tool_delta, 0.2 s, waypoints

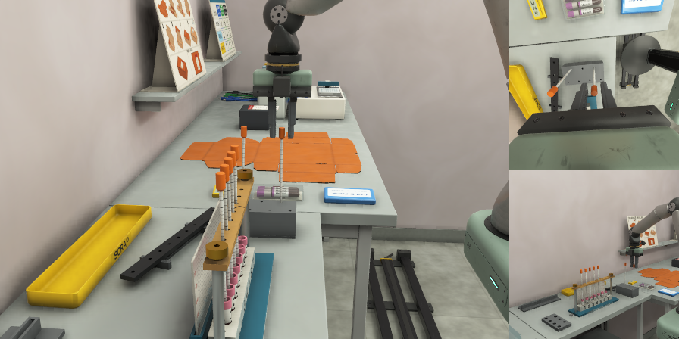R 53 238 1012, 0 100 0, 100 0 -10, 24. Camera 442, 0 30 95, 100 0 0

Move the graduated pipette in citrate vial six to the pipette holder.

R500501500500500499508
